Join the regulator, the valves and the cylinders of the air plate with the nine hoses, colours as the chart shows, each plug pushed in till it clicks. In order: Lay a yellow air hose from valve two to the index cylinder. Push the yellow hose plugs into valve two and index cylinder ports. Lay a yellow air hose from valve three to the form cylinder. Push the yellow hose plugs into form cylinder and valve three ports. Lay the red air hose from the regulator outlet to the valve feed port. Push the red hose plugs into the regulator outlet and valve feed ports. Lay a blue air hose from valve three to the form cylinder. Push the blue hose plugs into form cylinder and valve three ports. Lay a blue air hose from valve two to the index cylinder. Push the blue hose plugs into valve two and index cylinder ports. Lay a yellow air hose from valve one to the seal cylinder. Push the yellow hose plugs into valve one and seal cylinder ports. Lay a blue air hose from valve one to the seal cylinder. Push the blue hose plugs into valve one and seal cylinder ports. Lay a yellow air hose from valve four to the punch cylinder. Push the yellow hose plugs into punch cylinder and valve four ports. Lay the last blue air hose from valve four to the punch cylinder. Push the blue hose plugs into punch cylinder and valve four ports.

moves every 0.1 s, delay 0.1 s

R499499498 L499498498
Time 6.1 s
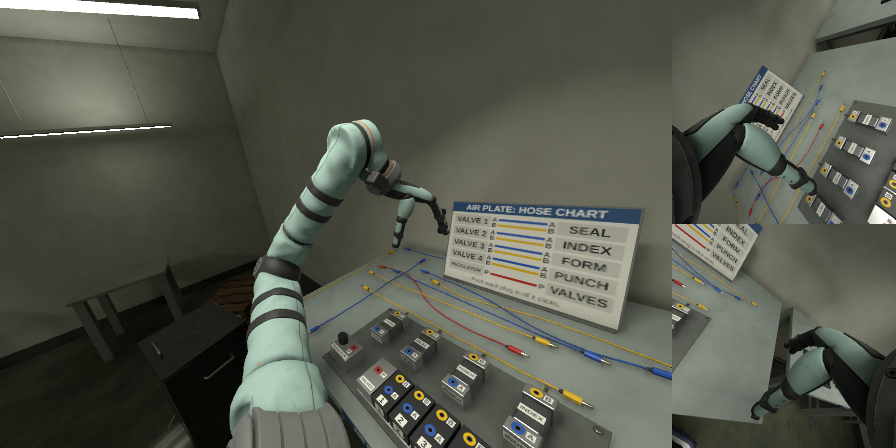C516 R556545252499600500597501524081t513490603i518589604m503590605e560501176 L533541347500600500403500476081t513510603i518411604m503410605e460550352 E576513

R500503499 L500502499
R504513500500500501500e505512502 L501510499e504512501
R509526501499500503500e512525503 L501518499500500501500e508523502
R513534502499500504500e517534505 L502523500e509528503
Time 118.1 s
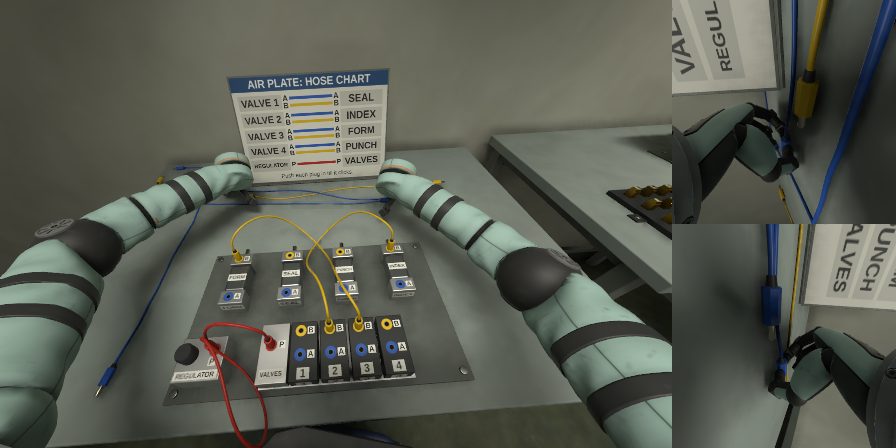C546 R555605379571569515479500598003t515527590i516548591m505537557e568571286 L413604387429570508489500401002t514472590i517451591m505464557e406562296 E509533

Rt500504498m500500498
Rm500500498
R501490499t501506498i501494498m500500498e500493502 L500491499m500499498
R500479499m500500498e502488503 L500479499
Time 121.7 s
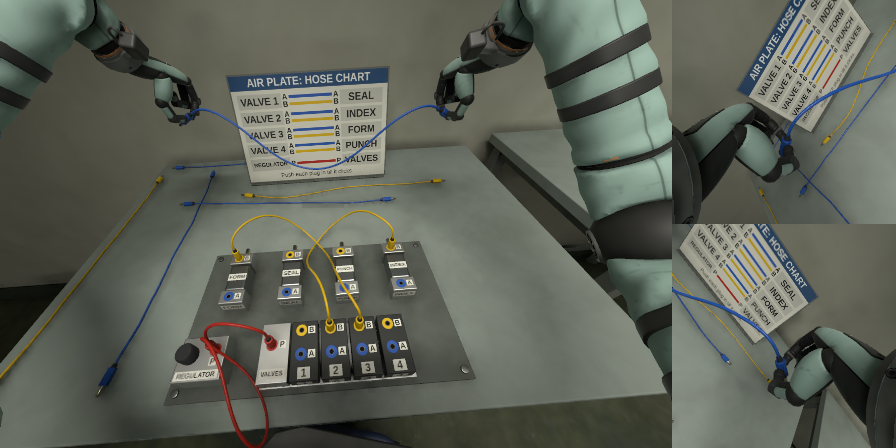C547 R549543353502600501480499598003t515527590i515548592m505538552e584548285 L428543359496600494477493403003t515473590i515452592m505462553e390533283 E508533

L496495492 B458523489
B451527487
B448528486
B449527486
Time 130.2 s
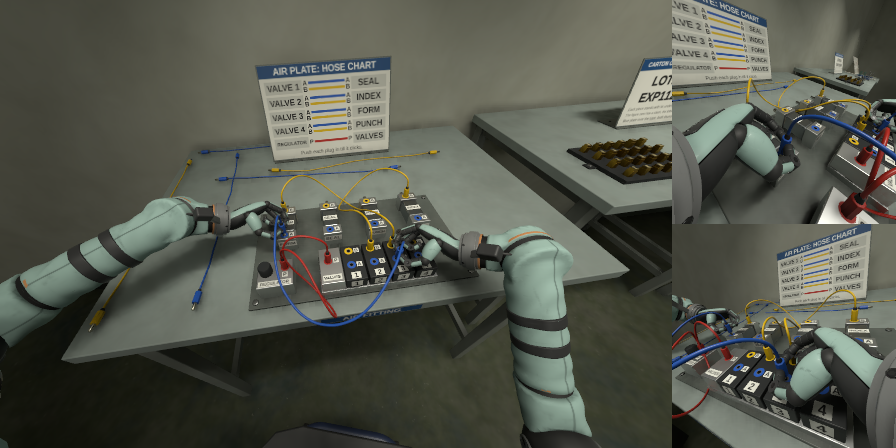C546 R527590313416552484479496598003t514527590i517547592m505538552e579618243 L471590330580554473466503406002t516472590i515452592m505462553e378573266 E509533

R500507501 L500507500
R499508502 L501507500
R499508502
L500504500
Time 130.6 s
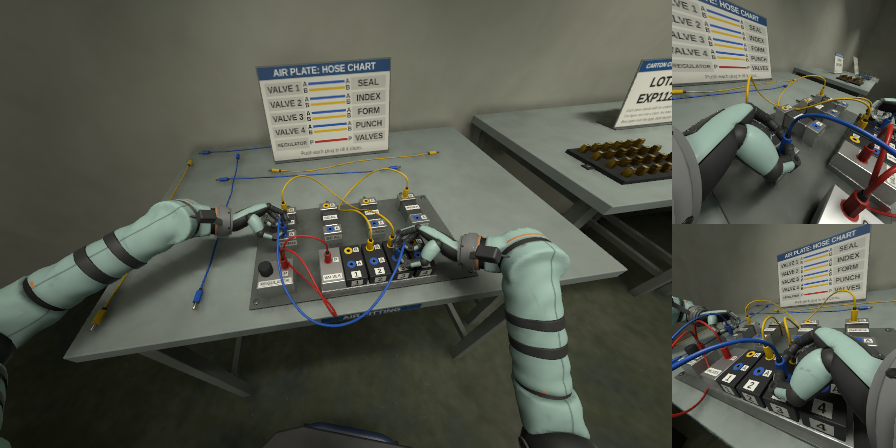C546 R527591314416552485480495598003t515527590i517547592m505538552e578619244 L471591331580554473466503406002t517471590i515452592m505462553e379575267 E509533

hold
hold
hold
hold
Lt499488494i503514491
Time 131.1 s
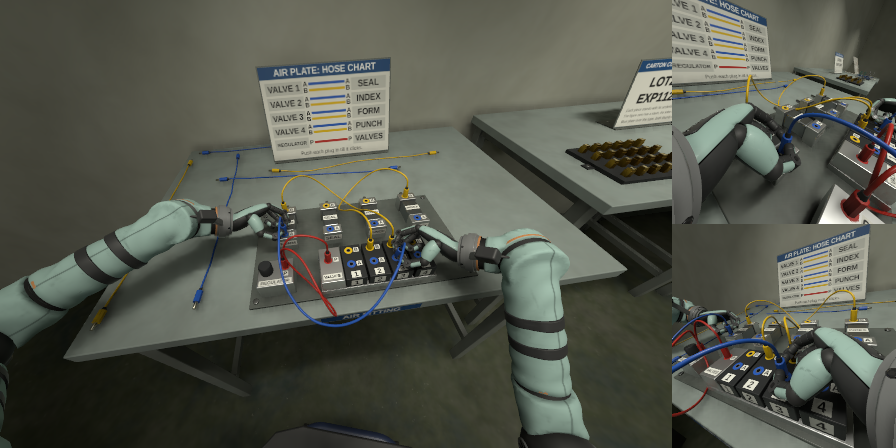C546 R527591314416552486480494598003t515527590i517547592m505538552e578619243 L471591332580554473466503406002t517471590i515452592m505462553e379575267 E509533

hold
hold
R498509503
R497511505
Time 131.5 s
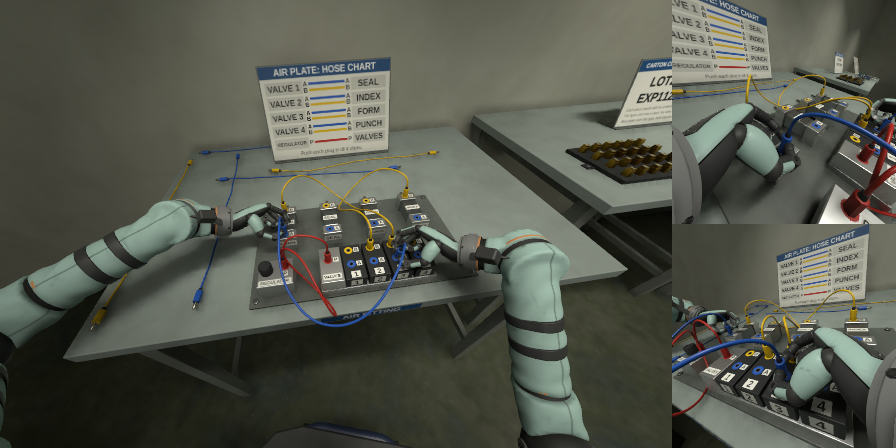C546 R527592314416552486480494598002t515527590i517547592m505538552e578619243 L471591331580554473466503406002t517471589i516452592m505462553e379575267 E509533

R497512505
hold
Lt499489495
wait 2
R497508504t500508497i500493496 L500502502t499494498i501508496
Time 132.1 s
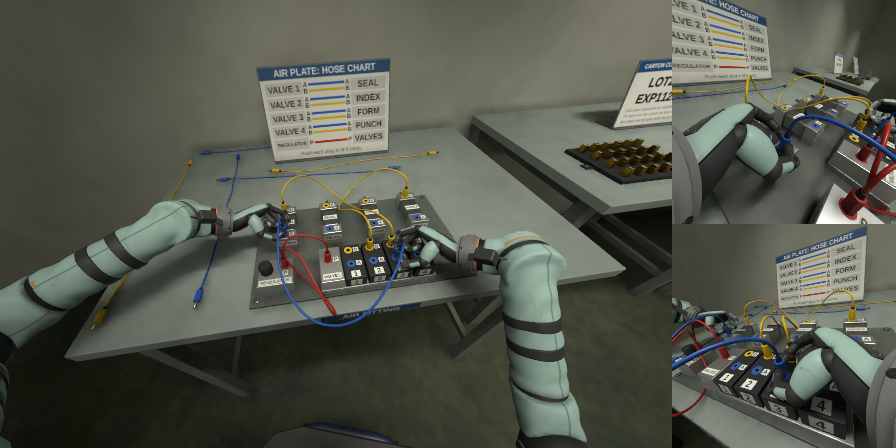C546 R527592315415552487481493598003t516527590i517546592m505538552e577620243 L471592332580554473466503406001t516471589i516452591m505462553e379575268 E509533

R497507504t500500501i500501500 L500500502t501500500i500501500
R497507504t500499500 L499500502t500501500i500499500
R496506503t500499500i501503500 L500500501t500501500i500498500
R496501503498498498500t499498499i500504499 L500497501500500501500t500501500i500498500
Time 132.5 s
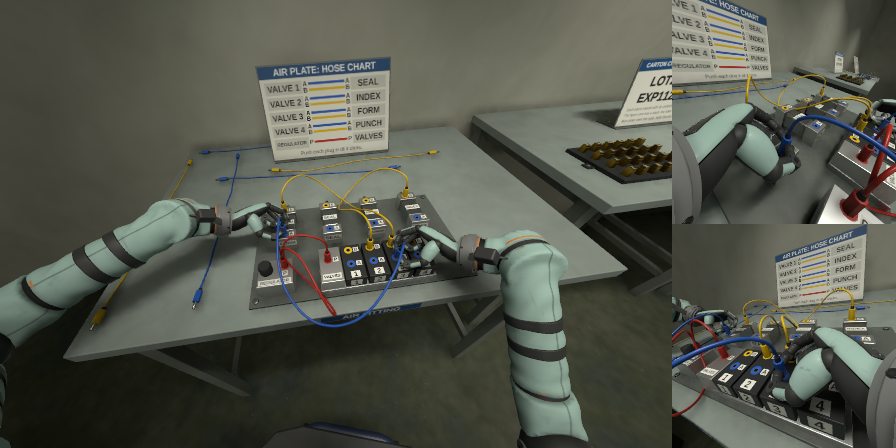C546 R527592315416552487481494598004t516525591i517546593m505538552e577619243 L470591331579554473466503406004t516473590i515451592m505462553e378574267 E509533

R496496503498498496500t499498500i500505500 L499493501500500502500t500501500
R496490502499498495500t499498500i500507500 L499491501500500503500t500501500i500499500
R496486502500498496500t499499499i500508500e506490515 L499491500501500503500
R496487501500498496500i500509501e505491514 L499492499501500502500t500501499
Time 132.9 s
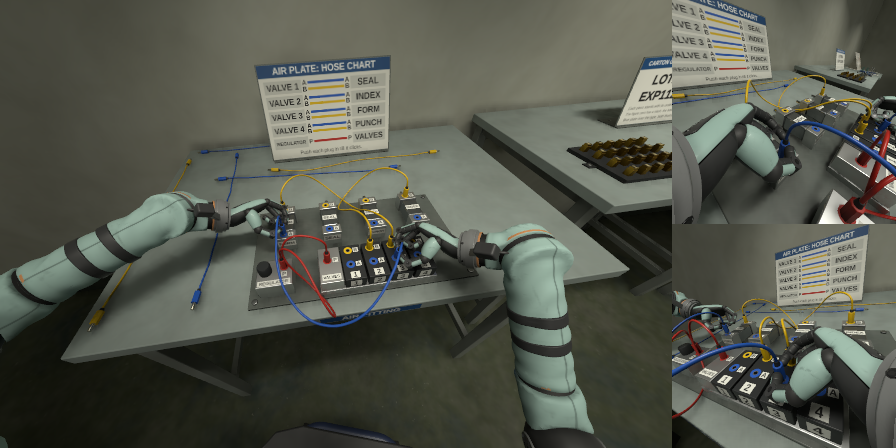C546 R527589314418556486481496598008t515522591i517547591m505538552e579618244 L470588331577557473466502406006t516475590i515449592m505462553e378571267 E509533

R497489499500498497500i500508502e505492511 L499492498501500501500
R499493499500499498500i500506502 Lt499500500i500498500m500501503
R500496499t500501501i499508502m500499502 Lt499499501m500501506
Rt500503501i498507501m500499505 Lm500502506
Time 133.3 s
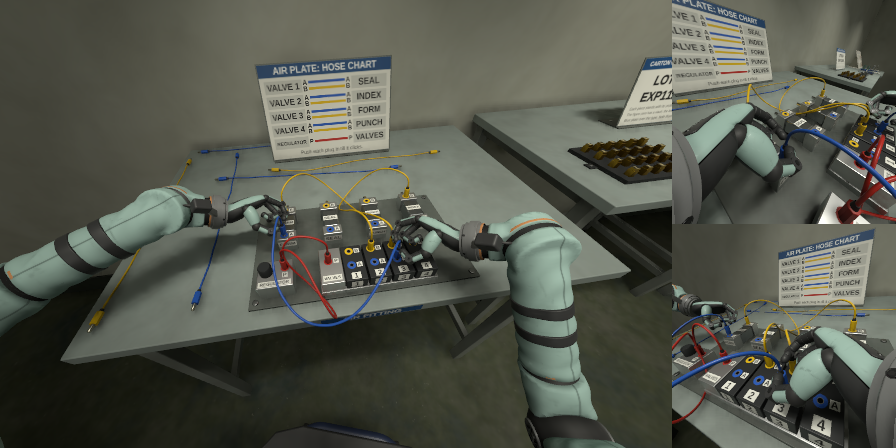C546 R526586314420559486480496598011t515522590i517552592m505538552e581615247 L470586330577559474466502406007t516475589i515448592m505463554e378568267 E509533

Rt500503500 Lm500500505
Rt500503500i498505500m500500505 Lm500500504
Ri498504500m500500505
Ri498503501m500500504
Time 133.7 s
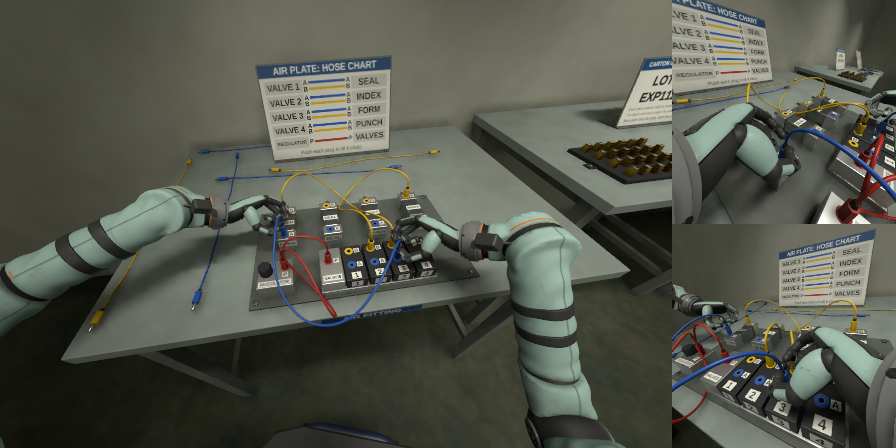C546 R526586314420559485479496598008t515525590i515555591m505537558e582615248 L470586330577559474466502406006t515474590i515447592m505464561e378568267 E509533

Rm500500503
Ri499502501 Lm500500501
hold
Ri499501501 L501499500
hold
Ri499501501
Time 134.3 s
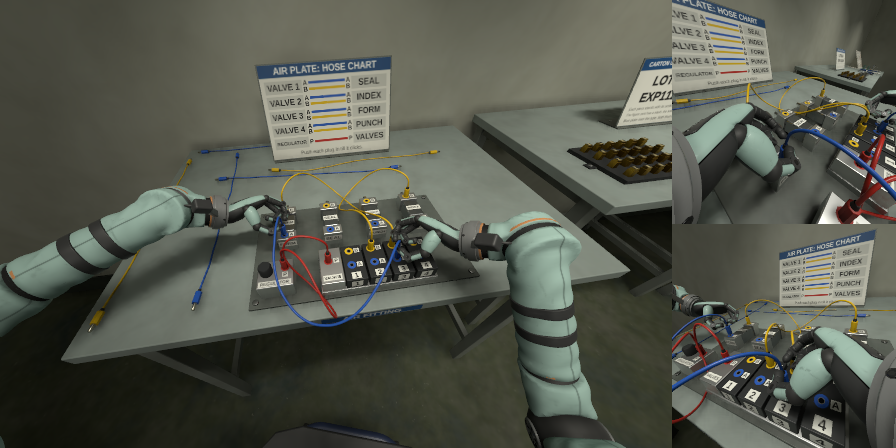C546 R526586314420559485479496598007t515526590i514555592m505537562e582615248 L471586331577559474466502406006t515474590i515447592m505464562e378568267 E509533

hold
Ri499501500
hold
R502500499i499500500 L500499499t499496501i500505500
R504500497
R504499496t500504500i501495500 Lt500496500i500505500
R503499498 Lt500502500i500505500
Ri501494500 Li501505500
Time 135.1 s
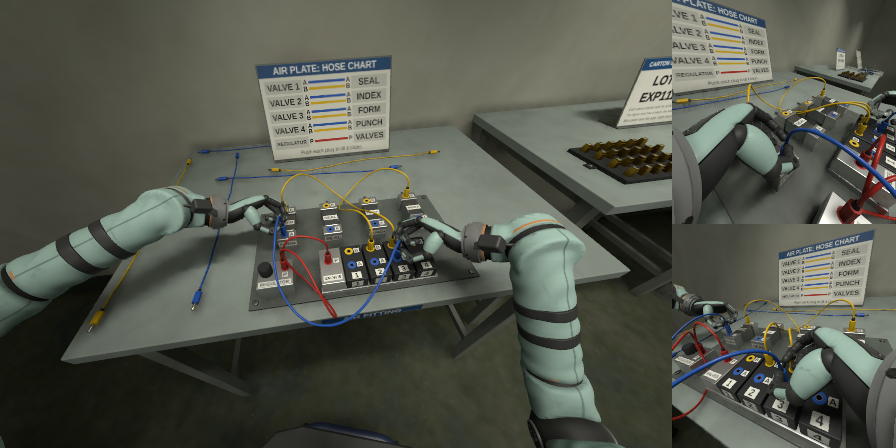C546 R527587313420559486479496598006t515527590i515553592m505537562e582615247 L470586331577559474466502406001t515471591i515451592m505464562e378568267 E509533

Rt499497500i500495500 Li501505499
Ri500495500 Lt500497499i500502498
Ri501495499 Lt501493498i501503498m500500498
Rt500502499i500498498 Lt500494498m500500497
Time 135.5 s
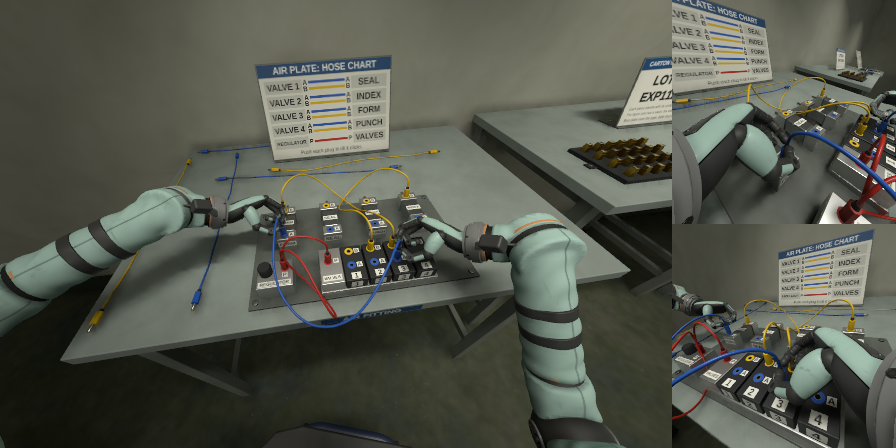C546 R528587313420559485479496598002t515527591i515546592m505537562e583615247 L470586330577559474466502406000t515473591i516456591m505464562e378568267 E509533

Rt501506498i501496497m500500498 Li500503499
Rt501508497i501495497m500500497 Lm500500497
Rt501508497 Lm500500497
Rt501508496i501494497m500500497 Lt501495498i501504498
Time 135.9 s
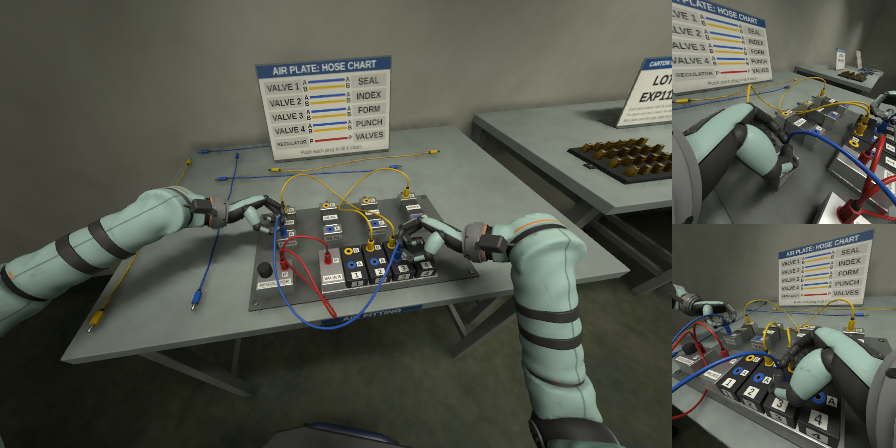C546 R527587313420559485479496598001t515527591i516544591m505537560e583615247 L470586330577559474466502406000t514471591i516456592m505464559e378568267 E509533

Rt501509496 Lm500500497
Rm500500497
Ri501494497 Lt501494498m500500498
Rm500500497 L500499499m500499498
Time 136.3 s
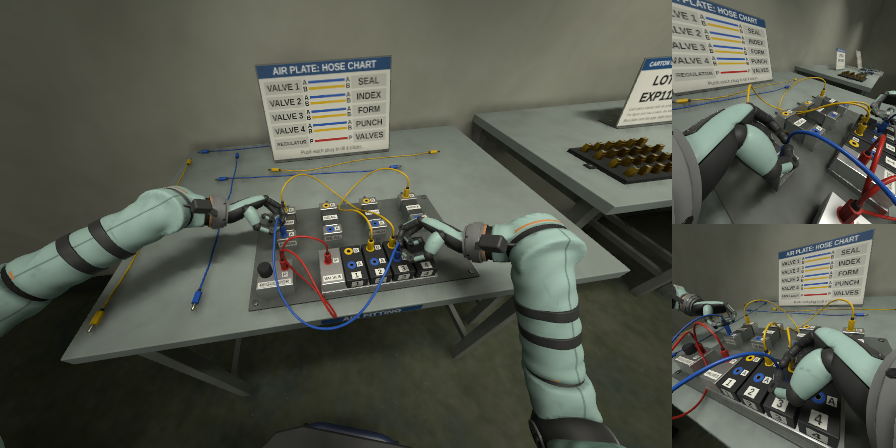C546 R528587313420559485479496598001t515527591i516544591m506537557e583615247 L470586331577559474466502406000t515471591i516456592m506464555e378568267 E509533

Rt501510495 L500501498i501505497
R500500499m500500498 L500503499
R500501499 L500505499t500493497i500506497m500499499
R500503500 L501507500
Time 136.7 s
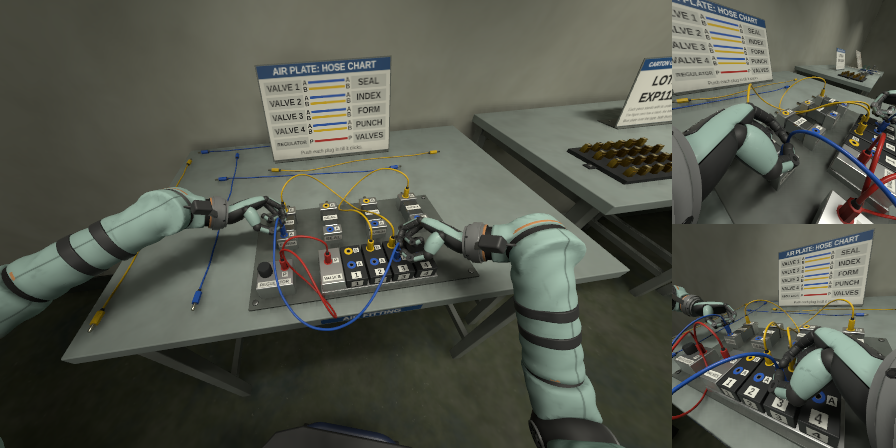C546 R527587313420559485479496598001t515527591i516544591m506537554e582615247 L470587331577559474466503406000t516470590i517456592m506463554e378569267 E509533

R500505501t500507497m500501499 L501509501t499492497i501507496
R499507502t500501500i501498499m500501500 L500511501t500492496i502508496
R498507502i500498500m500500502 L499512501
R497507501t500501501 L499514501
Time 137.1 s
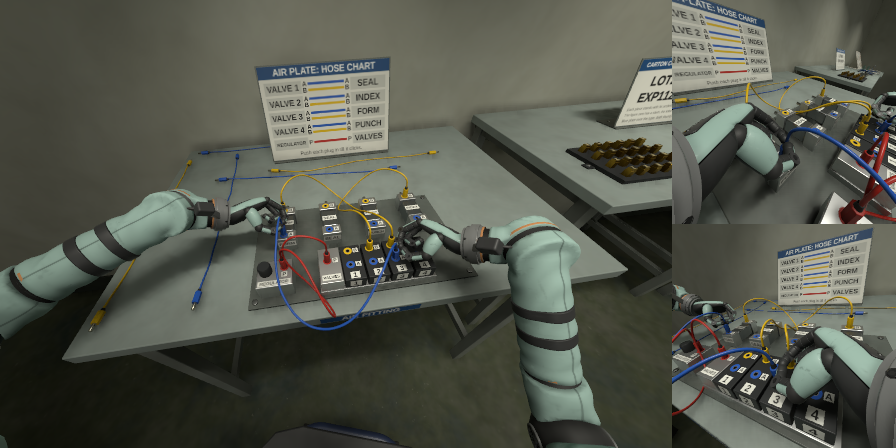C546 R528589314420558486479496598000t515533588i517542589m506538554e581616247 L470588332577559474466503406000t517470589i516456591m506462553e378570268 E509533

R496508501i500497500 L499516501
Rt500502500 L498516500
R498497502t500503500i501496499m500500499 L498500502500500500500
R497496501t500504499i501495498
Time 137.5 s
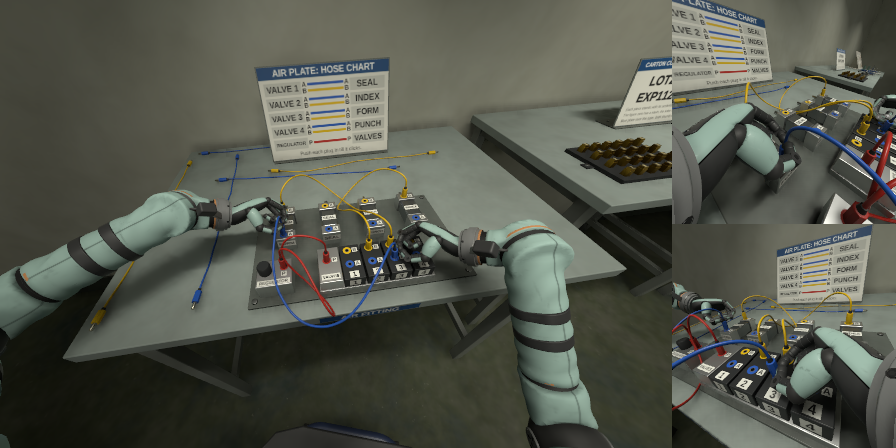C546 R528591315420558485479496598000t515533588i516542590m506537555e580617246 L470588333577559474466503406000t518471589i517457589m506462553e378571269 E509533

Rt500506498i501494497
Rm500500499
Rt501506498m500501499
Rt501502500i501497499m500500498
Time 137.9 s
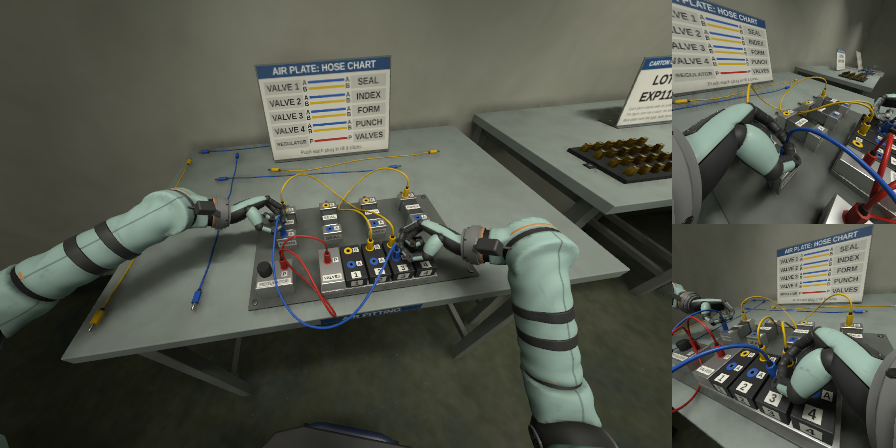C546 R528590314420558485479496598000t514533589i516541590m506537554e582616246 L471588332577559475466504406000t518471590i516458591m506462553e378570268 E509533

R498498499t501501500i501499499 L499501500t498491497i501504498
R498496499t500497500i499504500m500499503 L499499500t498495498i500499499m500502503
R497496499t500493501i498510501m500498506 L499498500t497501500i499492501m500500505
Rt500492502i498512501m500498507 Lt497503500i498490501m500501507
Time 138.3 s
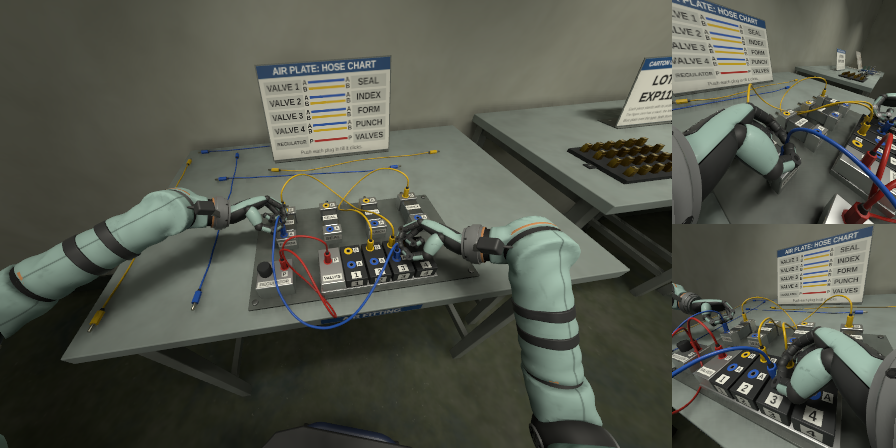C546 R528589314420559485479496598000t514532588i517544591m506537554e582616246 L471588332577559474466503406000t517471590i516456591m506463555e378570268 E509533

R499498499t501492503m500500505 Lt497503500i498491501m500501506
R500497498t501493503m500501504 L500499499t497502500m500500504
R499496498
R499495499t500499500i499500500 Lt497501500
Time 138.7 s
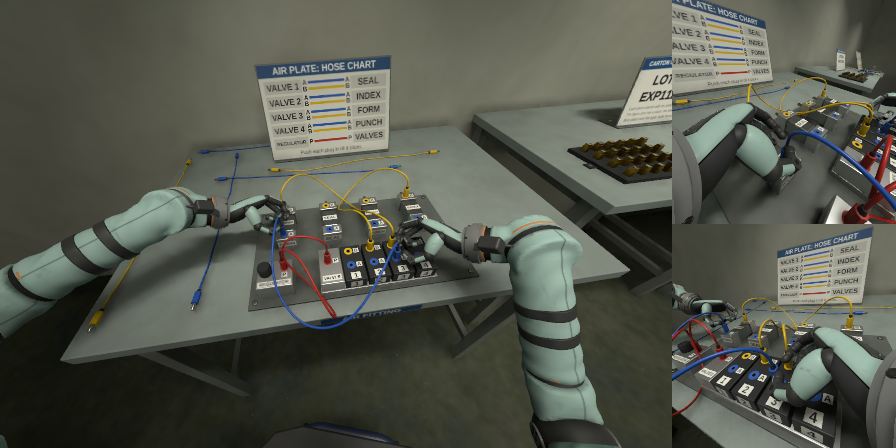C546 R528588314420559485479496598008t515524591i515554592m506536561e583615246 L470587332577559474466503406007t516475590i515447592m506464561e378570267 E509533

R500495499t500501499
R500495499t500502499
Lt497500501
R501498500t500501500
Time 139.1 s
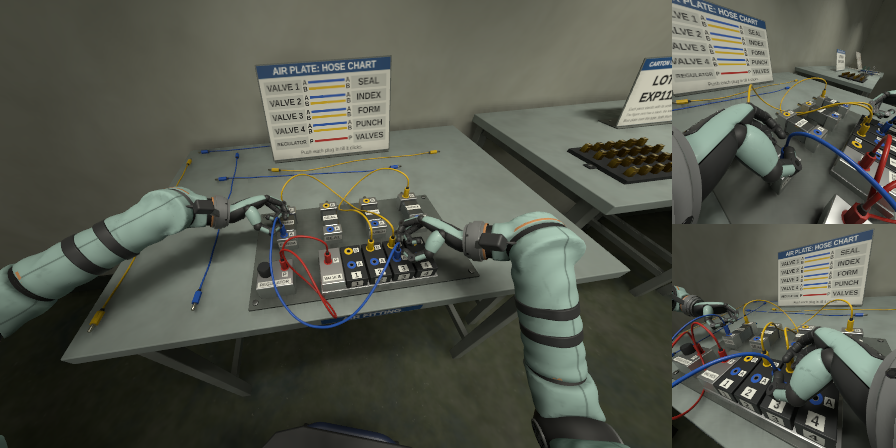C546 R528587314420559485479496598008t515525590i515554592m506536562e583614247 L471587332577558474466503406008t515475590i515446592m506463562e378569268 E509533

hold
L500500500t496500501
R500499499
hold
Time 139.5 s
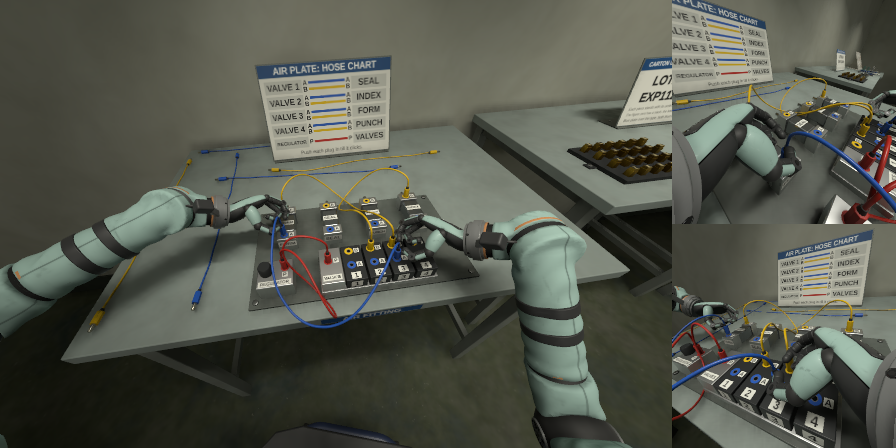C546 R528586314420559485479496598007t515525590i515554592m506536562e584614248 L470587332577558474466503406008t515475591i515446592m506463562e378569268 E509533

hold
Lt496500500
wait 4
R497499496 L499500498t496499500
R494498494t500502500i500497500 L498499496t497501500i500503500
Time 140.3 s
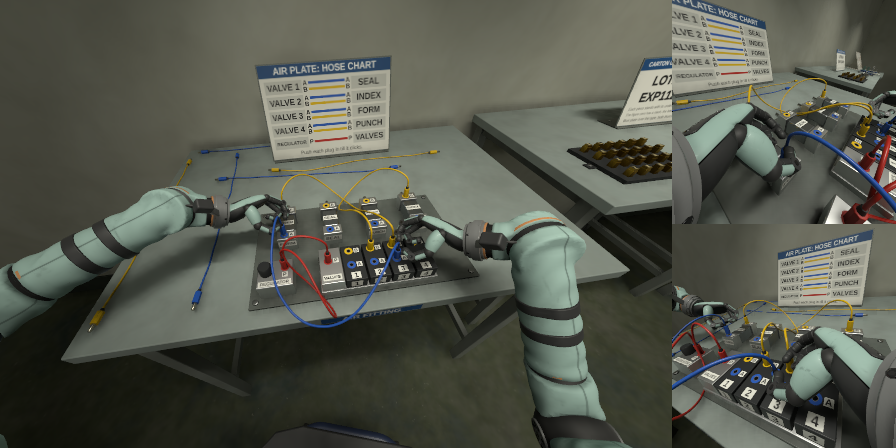C546 R528587314420559485479496598007t515525590i515554592m506536562e584614248 L470587332577558474466503406007t515475590i515446592m506463562e378569268 E509533

R496498495t500504500i501495500 Lt499501500i500505500
Lt500502500i501505500
Ri501495500 Li500505500
Rt500502500i500495500 Li501505500
